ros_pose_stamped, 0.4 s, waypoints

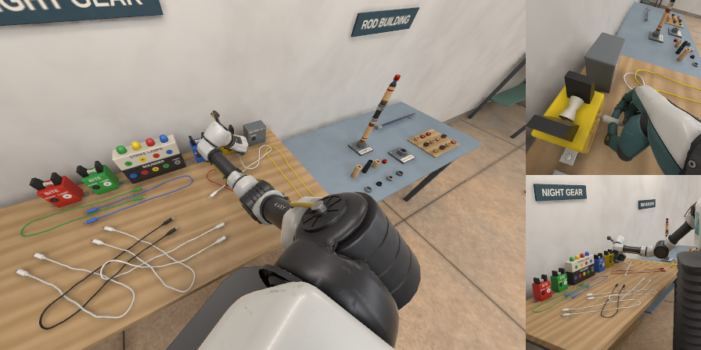R 558 -509 34, 42 -9 -90, -46 -88 -12, 0, tips 18 36 106, 19 56 108, 6 45 63, -10 43 57, -21 42 52. Base. Head -51 49. Camera 49 -65 627, 40 -51 -76, -78 -62 1
pose: {position: {x: 0.5583, y: -0.5090, z: 0.0342}, orientation: {x: -0.944, y: 0.243, z: -0.222, w: 0.008}}
gripper: {position: 0.0000}
thumb: {thumb_x: 0.0176, thumb_y: 0.0356, thumb_z: 0.1057}
index: {index_x: 0.0186, index_y: 0.0561, index_z: 0.1078}
middle: {middle_x: 0.0063, middle_y: 0.0446, middle_z: 0.0634}
ring: {ring_x: -0.0102, ring_y: 0.0430, ring_z: 0.0568}
little: {little_x: -0.0215, little_y: 0.0419, little_z: 0.0515}
base: {forward: 0.0000, left: 0.0000, turn_left: 0.000}
head: {pan: -0.898, tilt: 0.849}

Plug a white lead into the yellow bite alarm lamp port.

pose: {position: {x: 0.5701, y: -0.5128, z: 0.0358}, orientation: {x: -0.937, y: 0.272, z: -0.217, w: 0.002}}
thumb: {thumb_x: 0.0216, thumb_y: 0.0586, thumb_z: 0.0907}
index: {index_x: 0.0236, index_y: 0.0340, index_z: 0.0918}
middle: {middle_x: 0.0063, middle_y: 0.0447, middle_z: 0.0630}
ring: {ring_x: -0.0102, ring_y: 0.0431, ring_z: 0.0554}
little: {little_x: -0.0215, little_y: 0.0417, little_z: 0.0509}
base: {forward: 0.0000, left: 0.0001, turn_left: 0.000}
